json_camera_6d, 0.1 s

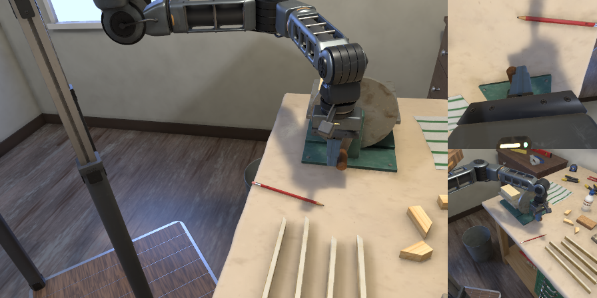R 244 22 778, 10 81 57, -95 -9 30, 0. Camera 548, -11 -81 -57
{"arm": {"position": [0.244, 0.022, 0.778], "rotation": [-0.297, 0.574, -0.763, -0.950, -0.094, 0.299], "gripper": 0.000}}

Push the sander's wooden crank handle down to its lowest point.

{"arm": {"position": [0.256, 0.027, 0.778], "rotation": [-0.298, 0.573, -0.764, -0.949, -0.092, 0.302], "gripper": 0.000}}
